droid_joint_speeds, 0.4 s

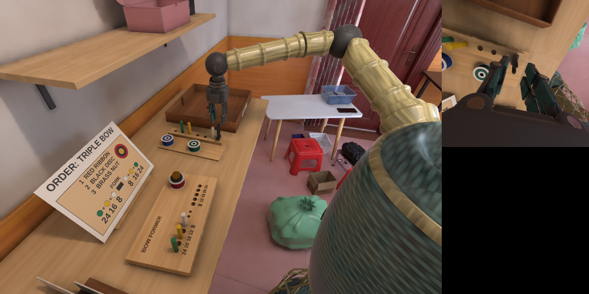R joints 113 35 71 99 -72 -82 -60, 753 -101 139, -1 0 -100, -87 -50 0, 34. Torso joints 555. Base. Camera 125 431 646, 59 -51 -63, -66 -75 -2

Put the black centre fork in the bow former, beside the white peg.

[0.00, 0.00, -0.01, 0.00, 0.00, 0.01, 0.00, 0.70, 0.000, 0.000, 0.000, 0.000]
